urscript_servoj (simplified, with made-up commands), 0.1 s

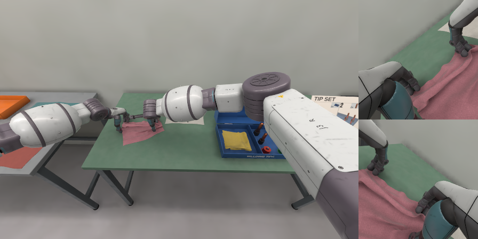R joints 106 9 -111 81 -133 58 -94, 792 160 21, -1 0 -100, 99 11 -1, 49, tips 21 26 153, 30 93 154, 6 97 154. L joints 86 58 -81 92 52 -44 38, 796 356 20, 1 1 -100, -99 14 -1, 70, tips 21 -12 153, 30 -103 155, 6 -103 154. Torso joints 479. Base. Head 0 44. Camera 197 0 646, 72 0 -69, 0 -100 0
right: servoj([1.8581, 0.1559, -1.9400, 1.4084, -2.3281, 1.0180, -1.6388])
right: rq_move(151)
right: set_thumb([0.021, 0.026, 0.153])
right: set_index([0.030, 0.093, 0.154])
right: set_middle([0.006, 0.097, 0.154])
left: servoj([1.4947, 1.0209, -1.4209, 1.6000, 0.9076, -0.7640, 0.6675])
left: rq_move(105)
left: set_thumb([0.021, -0.012, 0.153])
left: set_index([0.030, -0.103, 0.155])
left: set_middle([0.006, -0.103, 0.154])
set_torso([0.479])
set_base([0.000, 0.000, 0.0000])
set_head([0.0004, 0.7671])

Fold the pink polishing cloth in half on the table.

right: servoj([1.8547, 0.1501, -1.9387, 1.3887, -2.3159, 1.0094, -1.6536])
right: rq_move(148)
right: set_thumb([0.022, 0.027, 0.153])
right: set_index([0.030, 0.095, 0.154])
right: set_middle([0.006, 0.099, 0.154])
left: servoj([1.4957, 1.0112, -1.4210, 1.5821, 0.9156, -0.7616, 0.6558])
left: set_thumb([0.022, -0.013, 0.153])
left: set_middle([0.005, -0.104, 0.155])
set_base([0.000, 0.000, 0.0001])
